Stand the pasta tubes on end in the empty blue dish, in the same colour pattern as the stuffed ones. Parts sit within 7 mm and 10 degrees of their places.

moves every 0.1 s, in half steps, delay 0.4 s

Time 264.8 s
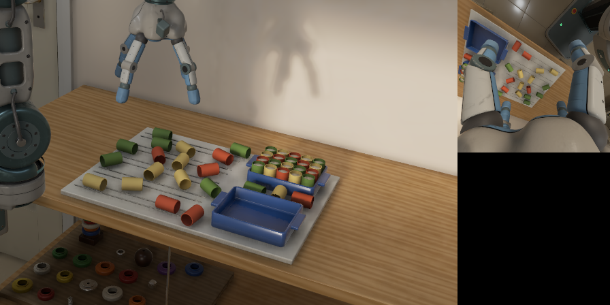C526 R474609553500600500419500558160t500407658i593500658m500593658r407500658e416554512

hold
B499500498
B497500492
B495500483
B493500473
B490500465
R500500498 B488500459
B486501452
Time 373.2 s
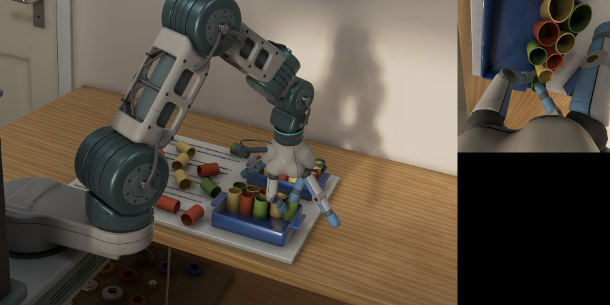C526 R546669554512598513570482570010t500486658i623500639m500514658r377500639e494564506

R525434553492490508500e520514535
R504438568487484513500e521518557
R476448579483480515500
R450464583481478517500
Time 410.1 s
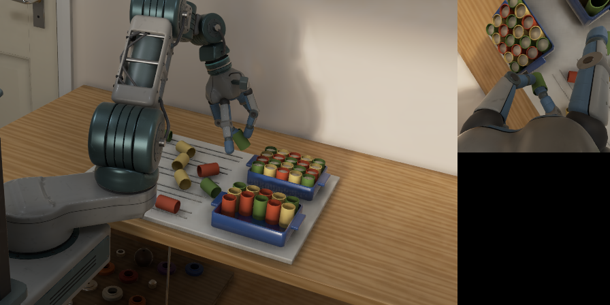C526 R523658608537592490411538525000t500492657i617500645m500511657r383500645e477572551

R508492393510506530500e528482392
R508496395510506530500i501500499
R510498397510506528500i503500498
R509500405509504526500
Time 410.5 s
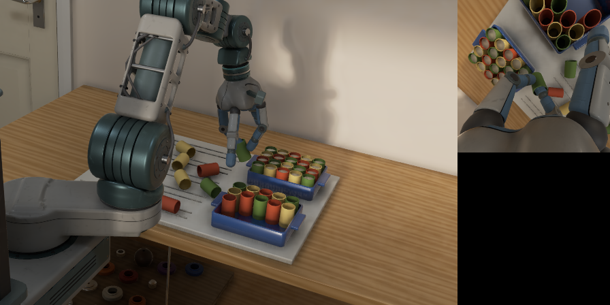C526 R524656586517598496407518531000t500492657i617500644m500511657r384500644e484564527

R505502416509504524500
R506506430507504520500
R505508446505504516500
R502510464503502510500
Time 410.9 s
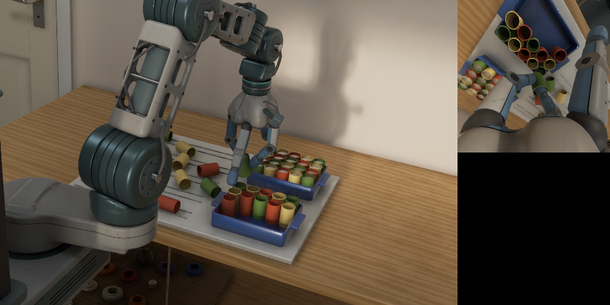C526 R525655564498600503406497535000t500492657i618500644m500511657r385500645e488561507

R503510478
R501508488500500502500
hold
hold
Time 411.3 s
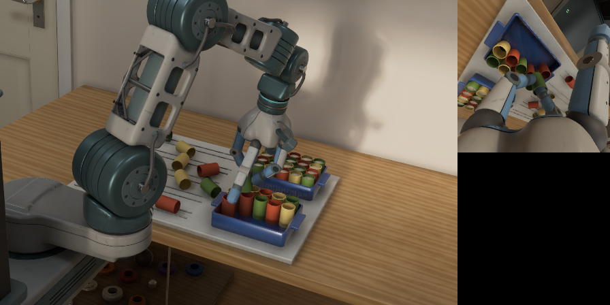C526 R526656551486599508409484537000t500492657i619500643m500511657r385500645e490561499

hold
hold
hold
hold
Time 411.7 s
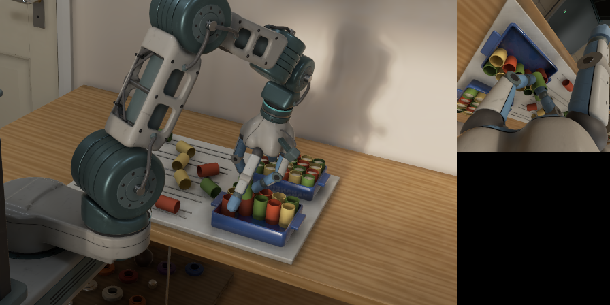C526 R526658548484598508409483537000t500492657i619500643m500511657r385500645e491561498

R502512502498500506500
R504524502497500510500
R504532502496500508500
R500532500
R498532502502500502500
R498534504502500504500
